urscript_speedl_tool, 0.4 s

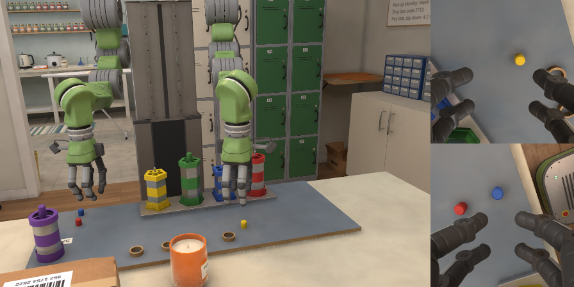R -343 397 883, 1 100 1, 14 -1 99, 26, tips 18 -21 147, 18 20 147, -18 21 147, -18 -21 146. L 44 383 820, 0 100 2, -24 2 -97, 58, tips 19 37 146, 18 -37 147, -18 -37 147, -18 37 146. Base. Camera 1335, -1 30 96, 100 3 0

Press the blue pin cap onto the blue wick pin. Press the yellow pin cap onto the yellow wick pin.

speedl(in_tool([0.030, -0.009, 0.045, 0.00, 0.00, -0.13]), a=5) # right
rq_move(203) # right
set_thumb([0.000, 0.000, 0.000]) # right
set_index([0.000, 0.000, 0.000]) # right
set_middle([0.000, 0.000, 0.000]) # right
set_ring([0.000, 0.000, 0.000]) # right
speedl(in_tool([-0.003, 0.046, 0.068, 0.01, 0.01, 0.15]), a=5) # left
rq_move(137) # left
set_thumb([0.000, 0.000, 0.000]) # left
set_index([0.000, 0.000, 0.000]) # left
set_middle([0.000, 0.000, 0.000]) # left
set_ring([0.000, 0.000, 0.000]) # left
set_base([0.000, 0.000, 0.000])
